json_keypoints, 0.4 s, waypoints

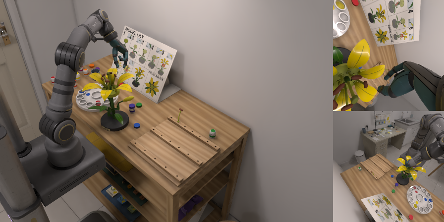R 442 104 308, -45 -56 -70, 89 -19 -42, 6, tips 18 24 105, 18 57 105, 5 28 64. Base. Camera -238 -873 1022, 54 55 -64, 71 -70 0
{"arm": {"points": [496.7, 170.9, 392.1, 431.1, 106.7, 313.7, 453.8, 101.7, 303.0], "thumb": [17.9, 24.4, 105.1], "index": [18.0, 56.6, 105.1], "middle": [4.8, 28.5, 64.1]}, "base": [0.0, 0.0, 0.000]}

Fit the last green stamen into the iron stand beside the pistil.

{"arm": {"points": [592.9, 67.8, 318.9, 533.2, -14.0, 253.4, 555.7, -16.0, 240.4], "thumb": [18.2, 24.5, 105.2], "index": [18.1, 56.4, 105.0], "middle": [4.8, 28.6, 64.3]}, "base": [0.0, 0.2, 0.000]}
